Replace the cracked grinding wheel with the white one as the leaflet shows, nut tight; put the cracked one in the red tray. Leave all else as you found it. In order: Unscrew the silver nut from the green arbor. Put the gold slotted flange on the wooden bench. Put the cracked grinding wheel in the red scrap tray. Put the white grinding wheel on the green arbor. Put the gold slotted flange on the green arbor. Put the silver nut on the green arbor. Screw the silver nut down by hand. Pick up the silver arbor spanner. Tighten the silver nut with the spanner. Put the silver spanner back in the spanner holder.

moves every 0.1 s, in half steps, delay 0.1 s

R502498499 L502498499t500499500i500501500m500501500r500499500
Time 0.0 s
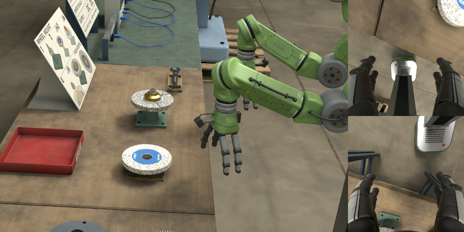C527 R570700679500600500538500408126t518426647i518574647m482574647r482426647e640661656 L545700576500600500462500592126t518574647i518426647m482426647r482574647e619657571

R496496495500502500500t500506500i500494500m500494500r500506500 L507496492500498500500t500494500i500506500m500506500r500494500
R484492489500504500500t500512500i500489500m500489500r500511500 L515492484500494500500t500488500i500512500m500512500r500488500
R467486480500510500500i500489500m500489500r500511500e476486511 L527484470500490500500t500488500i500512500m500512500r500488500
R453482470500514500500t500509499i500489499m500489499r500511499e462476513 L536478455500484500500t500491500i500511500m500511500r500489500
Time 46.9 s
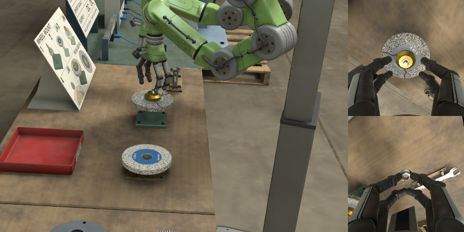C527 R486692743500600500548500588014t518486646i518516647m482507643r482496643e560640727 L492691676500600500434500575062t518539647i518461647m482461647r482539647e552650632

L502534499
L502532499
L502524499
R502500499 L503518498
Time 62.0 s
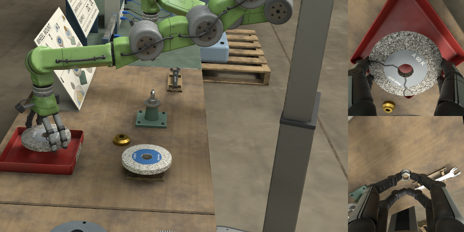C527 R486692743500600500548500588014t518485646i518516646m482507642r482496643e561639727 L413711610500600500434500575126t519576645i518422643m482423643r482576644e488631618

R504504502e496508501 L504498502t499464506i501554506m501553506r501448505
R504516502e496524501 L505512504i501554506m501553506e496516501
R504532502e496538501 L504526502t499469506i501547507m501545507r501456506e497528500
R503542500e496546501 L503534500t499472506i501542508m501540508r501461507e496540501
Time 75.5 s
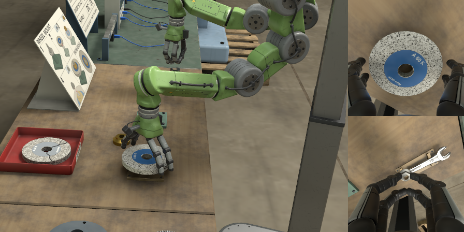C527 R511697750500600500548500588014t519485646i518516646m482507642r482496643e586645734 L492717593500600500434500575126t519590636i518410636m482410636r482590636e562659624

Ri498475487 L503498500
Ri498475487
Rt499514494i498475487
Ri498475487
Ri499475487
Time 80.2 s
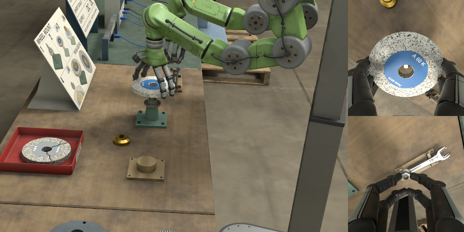C527 R511697750500600500548500588014t519485646i518516646m482507642r482496643e586645734 L492694676501600500434501575126t519576644i518423644m482422644r482578644e560650644

L499504498
L500504497
L502504499
L502506499
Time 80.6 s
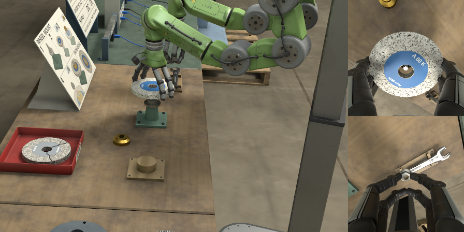C527 R511697750500600500548500588014t519485646i518516646m482507642r482496643e586645734 L492696675501600500434501575126t519576644i518423644m482422644r482578644e560651644

L502504499
L503504498
L503504500
L503506500
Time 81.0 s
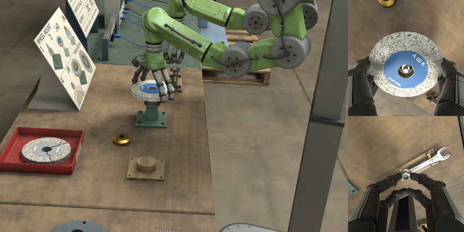C527 R511697750500600500548500588014t519485646i518516646m482507642r482496643e586645734 L492698675501600500434501575126t519576644i518423644m482422644r482578644e560652644

L503506500
L503504498
L502504499
L502506499t499474507i501540508m501541508r501452508
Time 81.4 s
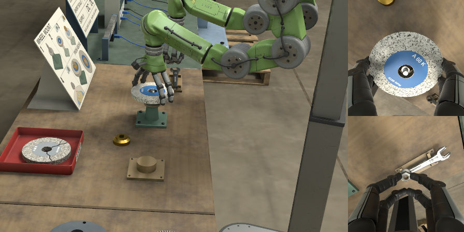C527 R511697750500600500548500588014t519485646i518516646m482507642r482496643e586645734 L492700675501600500434501575126t519576644i518423644m482422644r482578644e561653644

L503504500
L503504500
L503504500t499473506i501542507m501542507r501451507
L502504499i501542507m501543507r501450507
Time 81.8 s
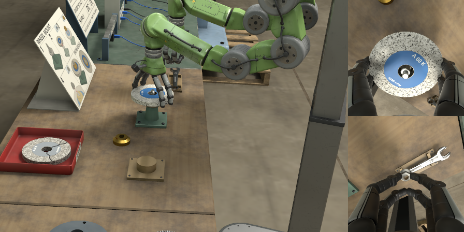C527 R511697750500600500548500588014t519485646i518516646m482507642r482496643e586645734 L492702676501600500434501575126t519577644i518423644m482422644r482578644e561654644

L502504499
L504506499t499472506i501545508m501545508r501448507
L504506499t499470506i501547507m501548507r501446506
L502506499i501548507m501549507r501445506
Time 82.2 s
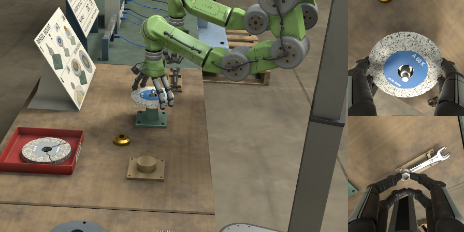C527 R511697750500600500548500588014t519485646i518516646m482507642r482496643e586645734 L492704675501600500434500575126t519576644i518422643m482422643r482577644e561655644

L502506499
L502504499
L502504499i501548507m501548507r501446506
L502502499i501547507m501548507r501447506
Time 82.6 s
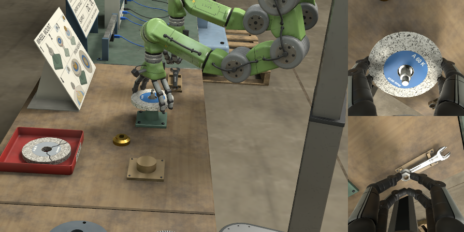C527 R511697750500600500548500588014t519485646i518516646m482507642r482496643e586645734 L492706676501600500434501575126t519576644i518422643m482422643r482577644e561656644

Rt499514494i501475487 Lt498471506i501547508m501547508r501447507
Ri501475487 Li501546508m501547508r501448507
Ri501475487
Ri501475487 L502500499t499477506i501539508m501540508r501456508
